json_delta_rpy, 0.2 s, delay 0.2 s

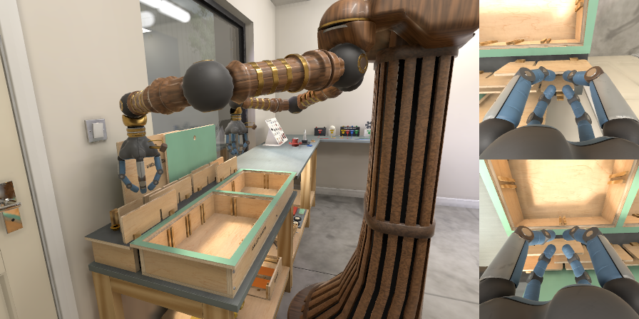R 657 -229 170, 0 0 -100, 71 71 0, 27, tips 0 -24 179, 24 0 179, 0 23 178, -24 0 179. L 720 445 170, 0 0 -100, -71 71 0, 27, tips 0 24 178, 24 0 179, 0 -23 178, -23 0 178. Base. Camera 48 1113 452, 40 -89 -22, -92 -40 -3

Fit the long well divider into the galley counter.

{"right": {"position": {"x": 0.3, "y": -0.6, "z": -0.3}}, "left": {"position": {"x": 0.3, "y": -0.6, "z": 0.0}}, "base": {"forward": 7.2, "left": -21.2, "turn_left": 0.7}}
